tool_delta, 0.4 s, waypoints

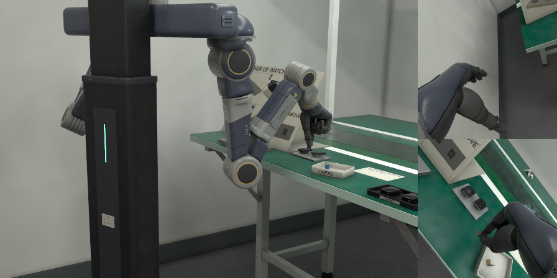R 306 334 1541, 0 100 0, 61 0 79, 0, tips 15 40 124, 17 51 125, 6 45 65, -10 42 58, -22 41 53. L -278 271 1998, 0 100 0, -58 0 -81, 96, tips 15 12 123, 21 -106 124, 4 -106 125, -13 -107 122, -28 -104 102. Base. Camera 411, 0 21 98, 100 0 0

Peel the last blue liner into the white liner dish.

R417469521500500490500t501508498i501493497m500500501r500500500l500500500 L500500500500500500500 B500500500
